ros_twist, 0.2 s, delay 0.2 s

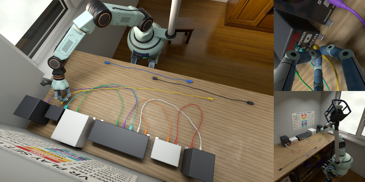R 654 -325 829, 63 2 -77, -77 -1 -63, 0, tips 0 -3 140, 10 2 144, -10 2 144. Base. Camera 799 272 1649, -38 -18 -91, -31 95 -6

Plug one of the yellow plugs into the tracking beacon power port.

twist: {linear: {x: 0.029, y: 0.002, z: -0.001}, angular: {x: 0.00, y: 0.00, z: 0.00}}
gripper: {position: 0.021}
thumb: {thumb_x: 0.000, thumb_y: 0.000, thumb_z: 0.000}
index: {index_x: 0.000, index_y: 0.000, index_z: 0.000}
middle: {middle_x: 0.000, middle_y: 0.000, middle_z: 0.000}
cmd_vel: {linear: {x: 0.000, y: 0.000}, angular: {z: 0.00}}
